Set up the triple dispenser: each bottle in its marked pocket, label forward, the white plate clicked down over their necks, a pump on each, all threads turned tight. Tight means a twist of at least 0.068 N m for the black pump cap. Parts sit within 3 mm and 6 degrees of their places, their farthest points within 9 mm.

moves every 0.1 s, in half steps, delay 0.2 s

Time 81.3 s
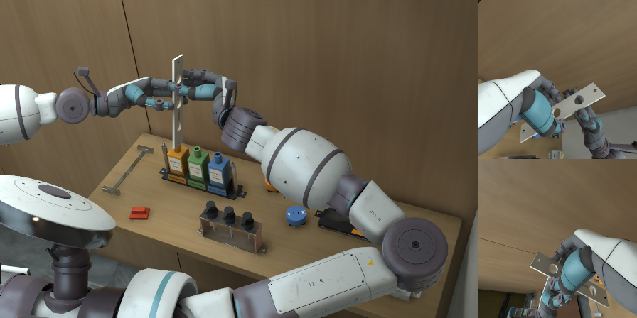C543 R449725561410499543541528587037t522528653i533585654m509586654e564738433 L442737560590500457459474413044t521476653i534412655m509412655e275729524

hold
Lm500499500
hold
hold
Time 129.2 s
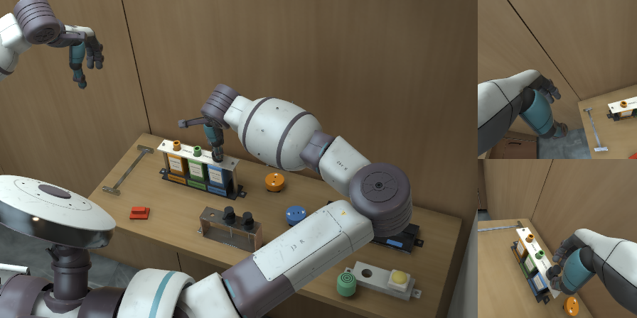C543 R465783566499600499488501599039t519527653i534588655m509586655e553729460 L384731587500600500480500402064t521484653i534400655m509400655e279720524

Rt503499500
R500498500
R500488500t503499500
R499474498
R498454492500498500500t502500500
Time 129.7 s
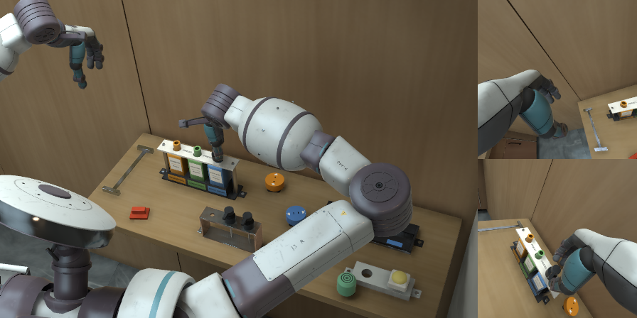C543 R465783567499600499488501599042t521526653i534589654m509588655e553729460 L384731587500600500480500402064t521484653i534400655m509400655e279720524

R501442479500496500500t500501500
R509450449500490500500t498502500
R514470418500484500500e531514434
R517486401500480500500e538526420
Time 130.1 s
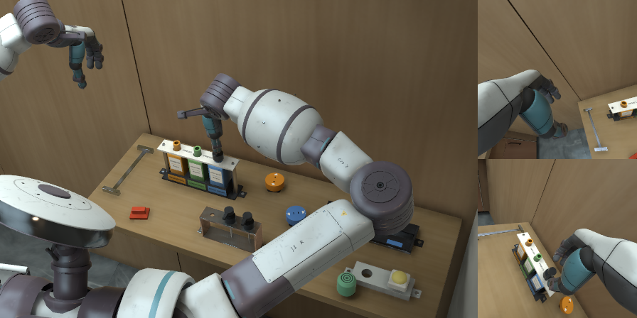C543 R465773563499600499485501599042t523526653i534589654m509589655e552725458 L384731587500600500480500402064t521484653i534400655m509400655e279720524

R518496398500480500500e538534416
R517500397500480500500e534540413
R516504397497478499500
R517508399497478499500
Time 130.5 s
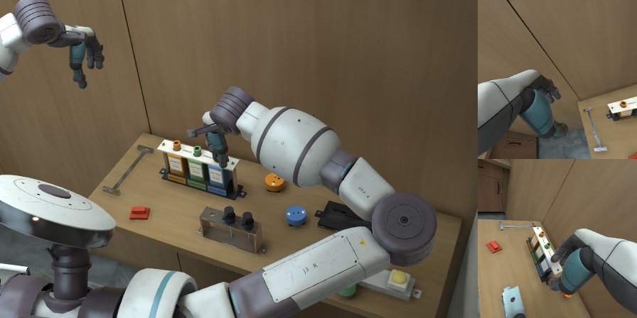C543 R469770542499600500472499596041t521527653i534589654m509589655e560730442 L385731587500600500480500402064t521484653i534400655m509400655e279720524

R515518406497482499500
R512544432498486501500
R506564462498492501500
R501566484
